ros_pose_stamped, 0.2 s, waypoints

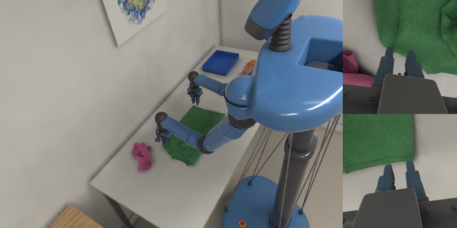R 616 -274 858, 4 0 -100, 100 1 4, 22. L 601 137 858, 7 0 -100, -100 -1 -7, 22. Base. Camera -175 901 2086, 49 -55 -68, -83 -54 -16
right_pose: {position: {x: 0.6157, y: -0.2735, z: 0.8580}, orientation: {x: 0.703, y: 0.711, z: 0.014, w: 0.011}}
right_gripper: {position: 0.0224}
left_pose: {position: {x: 0.6008, y: 0.1369, z: 0.8579}, orientation: {x: -0.709, y: 0.704, z: -0.025, w: 0.025}}
left_gripper: {position: 0.0222}
base: {forward: 0.0000, left: 0.0000, turn_left: 0.000}

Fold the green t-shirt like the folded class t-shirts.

right_pose: {position: {x: 0.6157, y: -0.2735, z: 0.8517}, orientation: {x: 0.703, y: 0.711, z: 0.014, w: 0.011}}
left_pose: {position: {x: 0.6003, y: 0.1362, z: 0.8505}, orientation: {x: -0.709, y: 0.704, z: -0.025, w: 0.025}}
